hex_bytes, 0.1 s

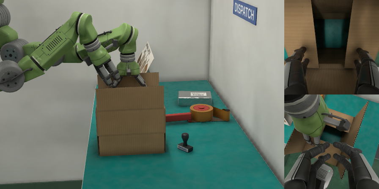R -126 469 1542, 39 90 19, 44 0 -90, 7, tips 18 -12 147, 18 12 147, -18 11 147, -18 -10 147. L -66 561 1624, 1 100 2, -100 1 -4, 126, tips 19 73 147, 18 -75 146, -18 -72 147, -18 74 147. Base. Camera 765, -1 32 95, 100 2 0

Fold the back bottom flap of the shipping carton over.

89A8AA7C58E67E889AF0C8008008008008008008008008008008008007FE801805800800800000800800800800800800800800800800800800800800800
